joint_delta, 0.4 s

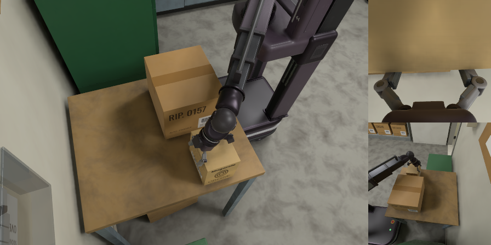R joints -52 116 101 -19 -75 54, 562 548 122, 41 0 -91, 0 100 0, 70. Torso joints 550. Camera 737 892 935, -19 -50 -85, -95 32 2

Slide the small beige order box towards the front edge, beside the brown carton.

R463483483492487535500
